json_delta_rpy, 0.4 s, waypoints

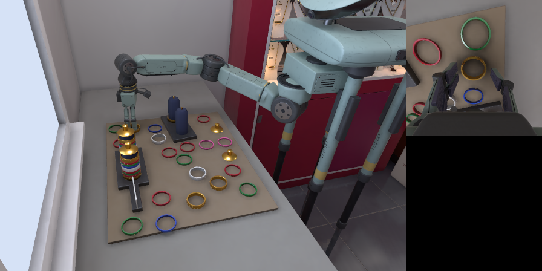R 819 -200 50, 0 0 -100, -15 -99 0, 69. Base. Camera 811 860 691, -23 -79 -56, -97 25 4

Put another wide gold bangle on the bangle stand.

{"arm": {"position": {"x": 0.4, "y": -0.3, "z": -15.7}, "rotation": {"roll": 0.0, "pitch": 0.1, "yaw": 0.5}, "grip": 0.40}, "base": {"forward": -1.0, "left": 0.6, "turn_left": 0.0}}
